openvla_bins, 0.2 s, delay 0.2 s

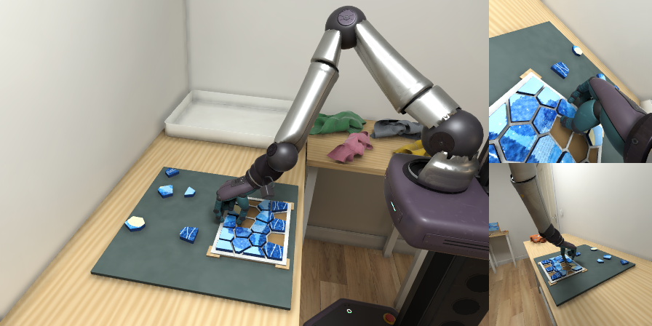R -40 152 932, -8 84 53, -99 -12 3, 19, tips 15 22 125, 15 69 126, 6 43 67, -10 41 60, -21 40 55. Base. Camera 659, 5 -85 -53

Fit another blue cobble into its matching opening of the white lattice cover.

123 117 118 128 127 127 89 128 129 128 128 126 128 128 128 129 128 128 128 128 127 129 128 128 128
